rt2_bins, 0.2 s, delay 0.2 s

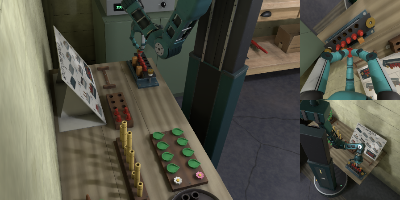R -20 -380 982, 1 0 -100, 100 -4 1, 8, tips 0 -13 152, 10 6 152, -11 6 152. Base. Camera 910 544 1741, -57 -51 -64, -70 71 6

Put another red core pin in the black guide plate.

0 115 121 115 127 128 116 255 128 128 128 128 128 128 128 128 128 128 128 128
